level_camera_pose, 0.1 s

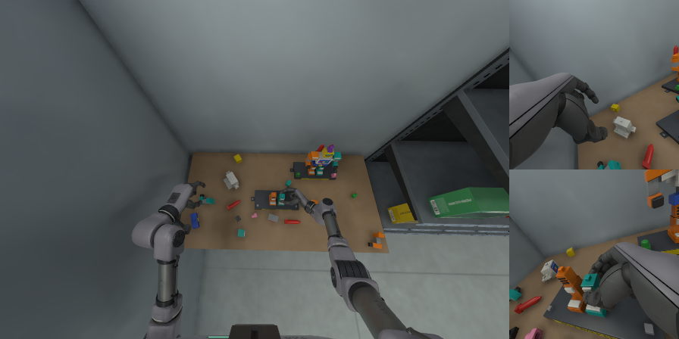R 154 909 240, -87 49 4, 3 -2 100, 30, tips 15 23 124, 22 69 126, 5 69 125, -12 43 56, -28 40 50. L -214 650 184, 29 91 30, -7 33 -94, 31, tips 15 -14 125, 23 -78 126, 5 -44 74, -11 -40 66, -27 -38 60. Base. Head 0 66. Camera 980, 0 91 41, 100 0 0
R538727310413549504503498600030t500500500i500500500m500500500r500500500l500500500 L447663296529591530493533406031t500500500i500500500m500500500r500500500l500500500 B500500500 E500500

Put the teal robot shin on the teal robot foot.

R538727310413549504503498600032t500499500m500501500l500499501 L447663296529591530493533406032t500501500
